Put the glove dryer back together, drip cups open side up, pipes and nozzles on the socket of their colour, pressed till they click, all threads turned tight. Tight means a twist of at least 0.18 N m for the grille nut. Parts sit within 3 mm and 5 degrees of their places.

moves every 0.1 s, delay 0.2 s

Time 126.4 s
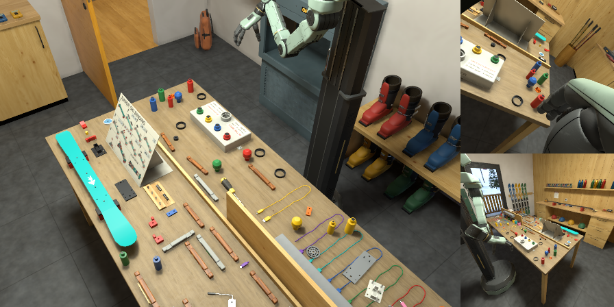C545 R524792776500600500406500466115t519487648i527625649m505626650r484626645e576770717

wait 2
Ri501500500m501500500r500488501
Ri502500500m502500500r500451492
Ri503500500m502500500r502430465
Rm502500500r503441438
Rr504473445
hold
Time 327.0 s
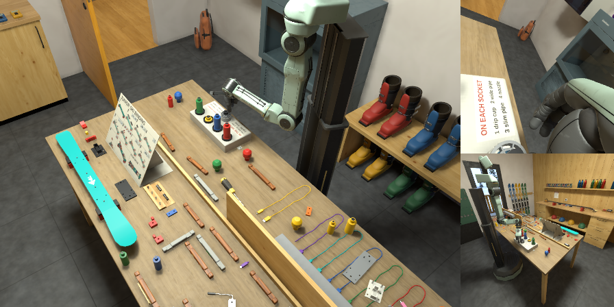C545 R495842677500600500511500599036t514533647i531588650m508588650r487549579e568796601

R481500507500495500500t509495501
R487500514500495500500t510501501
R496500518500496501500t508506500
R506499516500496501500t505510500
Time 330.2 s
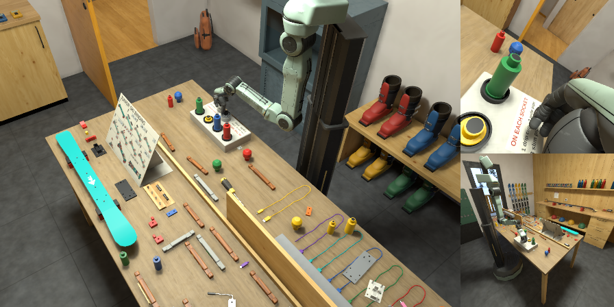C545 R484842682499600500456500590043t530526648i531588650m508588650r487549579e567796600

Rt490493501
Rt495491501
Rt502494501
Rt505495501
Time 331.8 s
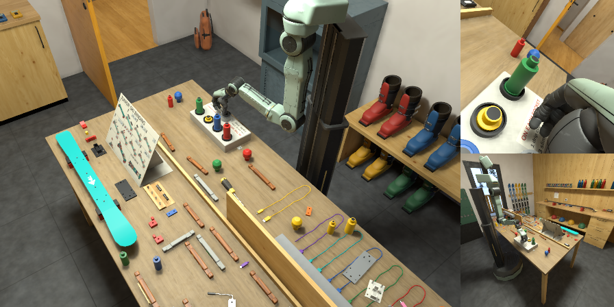C545 R482843677500600500442500581048t525520649i531588650m508588650r487549579e568796600

R516500509500496500500t488504499
R519501501500495500500t486498500
R519502491500494500500t489492501
R512502483500495500500t494489501
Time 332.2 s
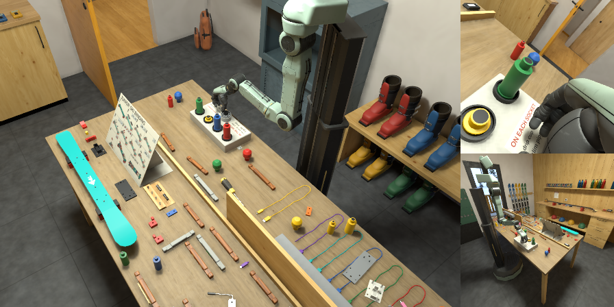C545 R485842682500600500437500578035t522534647i531588650m508588650r487549579e568796599

R502501479500495500500t499488501
R492500482500495500500t502492501
R485501489500496500500t505496501
R482500498500496500500t506500501
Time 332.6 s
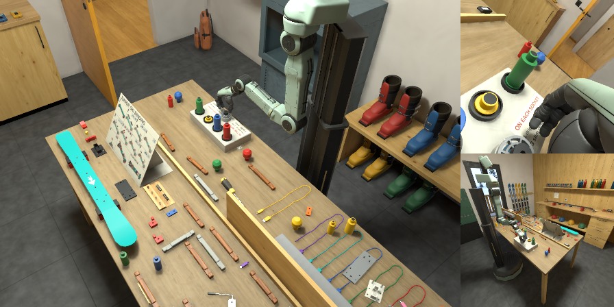C545 R489842675500600500431499572046t511522648i531588650m508588650r487549579e572796595

R483500506499495500500t507504501
R488500513500495500500t506509500
R495499518500496500500t503513499
R504500518500496500500t497516499
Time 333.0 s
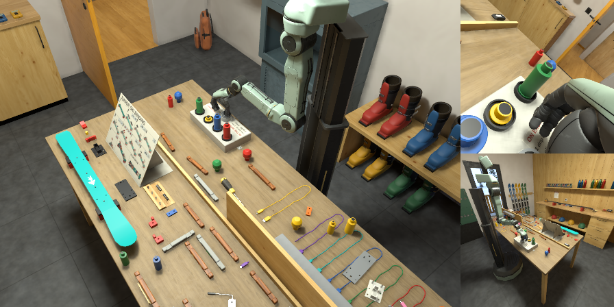C545 R481843675500600500425500566056t524512650i531588650m508588650r487549579e568796599

R513500514501495500500t492514499
R518500508501495500500t486512499
R520500501501494500500t481508499
R518501492500493500500t478496500
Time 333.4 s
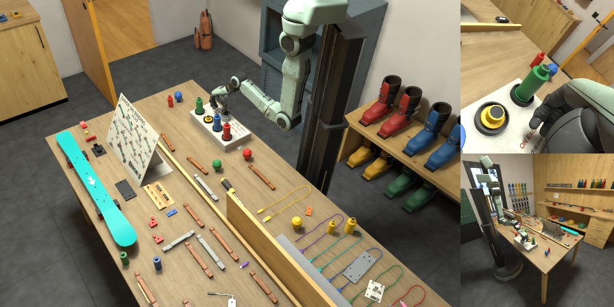C545 R483842679500600499422500563040t539529648i531588650m508588650r487549579e567796600

R511503483500494499500t483486502
R501504480500495499500t487479503
R491505481499495499500t495475504
R484505488499495499500t502478504
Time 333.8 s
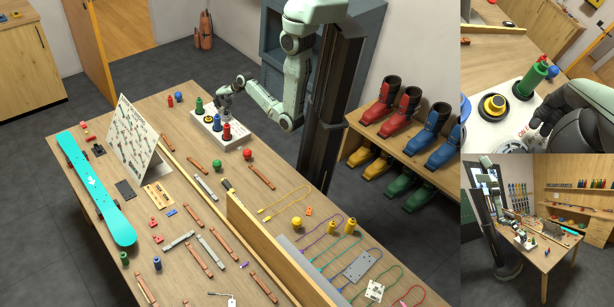C545 R487841676499600501418499557027t510542644i531588650m508588650r487549579e570796596

R482506498499495500500t511484504
R486506508499495500500t513492503
R493506513499496501500t518500503
R501506514499496502500t519509502
